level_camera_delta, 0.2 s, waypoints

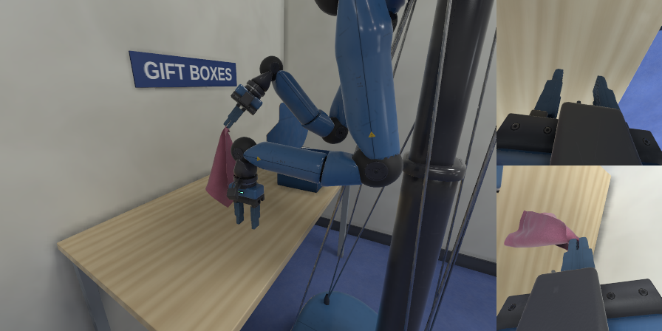R -70 102 771, -66 74 -13, -75 -66 7, 2. L -17 380 618, 0 100 0, 84 0 -54, 45. Base. Camera 471, -1 31 95, 100 4 0

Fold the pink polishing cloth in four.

R500500500500500500503 L500500500500500500500
